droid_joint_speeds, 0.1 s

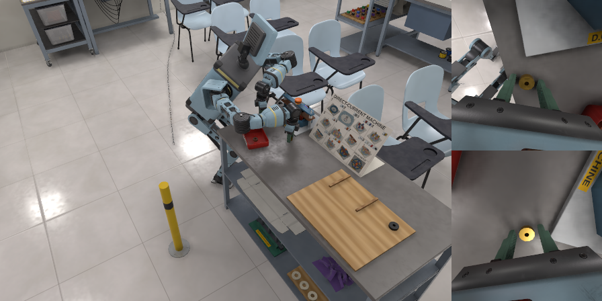R joints 131 45 -91 92 -87 92 -131, 578 -267 15, 0 0 -100, 4 100 0, 44. L joints 144 -6 -96 107 104 -77 143, 328 -105 16, 0 -1 -100, 54 -84 1, 44. Torso joints 252. Base. Camera 956 -1867 1395, -34 66 -67, 91 42 -4

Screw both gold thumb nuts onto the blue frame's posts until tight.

[0.00, 0.00, 0.00, 0.00, 0.00, 0.00, 0.00, 0.85, 0.00, -0.01, 0.00, 0.00, 0.00, 0.00, 0.01, 0.82, 0.000, 0.000, 0.000, 0.00]
